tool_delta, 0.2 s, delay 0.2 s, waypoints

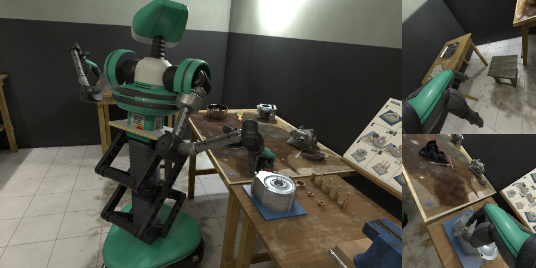R 231 479 792, 1 100 2, 70 -3 72, 6, tips 17 33 124, 16 61 125, 6 45 70, -10 41 62, -21 41 55. L -686 355 1649, 0 100 0, -50 0 -86, 96, tips 15 12 123, 21 -106 124, 4 -106 125, -13 -107 122, -28 -104 102. Base. Camera 581, 2 39 92, 100 -6 0

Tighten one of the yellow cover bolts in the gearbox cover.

R500500500500500500494t488506500i510493500m500500499r500500500l500500500 L500500499499500500500 B501500500
